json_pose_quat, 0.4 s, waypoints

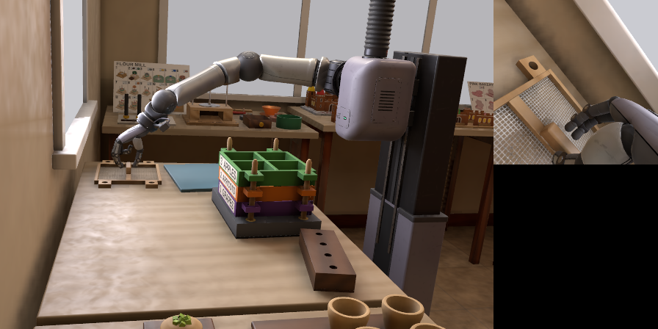R 689 -148 35, 0 0 -100, 100 -1 0, 25, tips 13 21 104, 20 58 105, 5 58 105, -8 34 56. Base. Camera 706 1284 420, -24 -94 -25, -97 23 7
{"arm": {"position": [0.689, -0.148, 0.035], "rotation": [0.002, -0.710, -0.704, 0.001], "gripper": 0.025, "thumb": [0.013, 0.021, 0.104], "index": [0.020, 0.058, 0.105], "middle": [0.005, 0.058, 0.105], "ring": [-0.008, 0.034, 0.056]}, "base": [0.000, 0.000, 0.000]}

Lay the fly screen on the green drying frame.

{"arm": {"position": [0.689, -0.149, 0.024], "rotation": [0.001, -0.710, -0.704, 0.000], "gripper": 0.013, "thumb": [0.012, 0.026, 0.104], "index": [0.020, 0.051, 0.105], "middle": [0.005, 0.052, 0.105]}}
